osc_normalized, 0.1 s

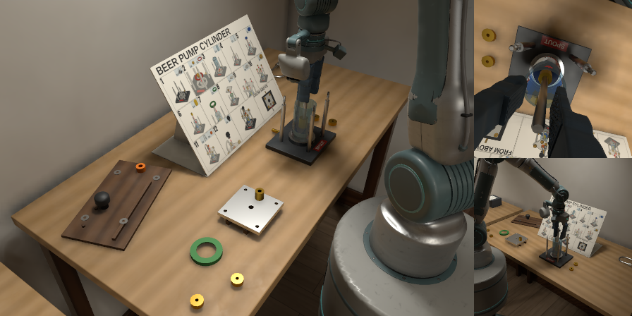R 425 -199 157, 0 2 -100, -12 99 2, 32. Base. Camera -65 611 695, 52 -58 -62, -75 -66 0

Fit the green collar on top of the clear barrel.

[0.000, 0.002, 0.124, 0.000, 0.000, 0.000, 0.29, 0.000, 0.000, 0.000]
